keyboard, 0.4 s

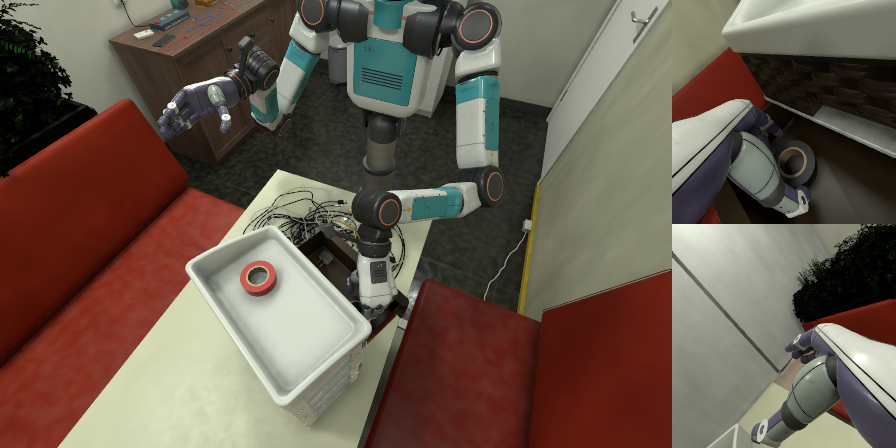R -281 360 512, 3 17 -98, -99 -10 -4, 93, tips 15 -10 122, 21 103 119, 4 105 123, -13 105 119, -28 101 98. L 30 630 252, -25 97 -7, -25 0 97, 46, tips 15 -3 121, 15 -91 122, 6 -36 86, -9 -31 78, -18 -32 69. Camera 826, -2 80 60, 100 2 0

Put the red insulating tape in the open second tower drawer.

L> a2 r65 w7 j2 ring 0 0 2
